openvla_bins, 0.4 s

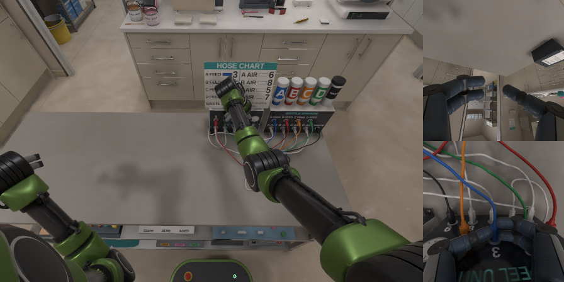R 112 -77 949, -8 51 85, -99 4 -11, 4, tips 0 -9 125, 12 12 130, -12 13 131. L -583 73 631, -32 -8 94, -91 31 -28, 27, tips 0 23 129, 12 -21 130, -12 -21 130. Base. Head 0 54. Camera 1665, 0 -58 -81

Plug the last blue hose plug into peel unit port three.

128 128 127 128 128 128 0 128 128 128 128 128 128 128 128 128 128 128 128 128 128 128 54 128 128 128 128 128 128 128 128 128 128 128 128 128 128
